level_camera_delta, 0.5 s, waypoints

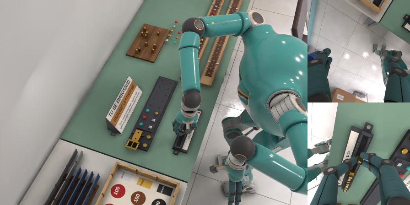R 128 1333 838, -7 100 2, -100 -7 -5, 8, tips 0 -13 146, 12 11 145, -12 14 147. L 258 1159 523, 0 100 0, -9 0 100, 126, tips 0 75 145, 12 -74 147, -12 -74 147. Base. Camera 1394, 0 80 60, 100 0 0

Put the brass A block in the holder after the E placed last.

R500516501501500501492t500502498i500500500m500496498 L500500500 B500500500
